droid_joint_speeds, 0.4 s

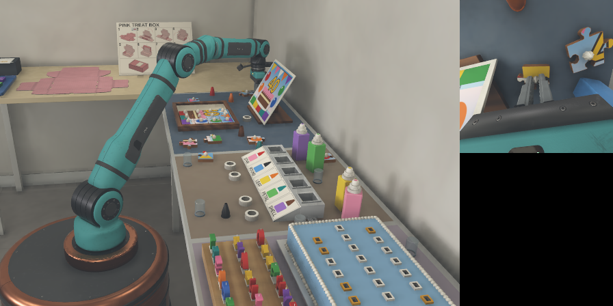R joints -33 39 60 -2 83 42, 869 508 26, -1 -5 -100, 16 99 -5, 12. Base. Camera -8 -1494 710, 32 85 -41, 94 -34 2

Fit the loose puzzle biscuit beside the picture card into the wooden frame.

[0.00, -0.01, -0.12, 0.00, 0.12, -0.01, 0.92, 0.000, 0.000, 0.000]
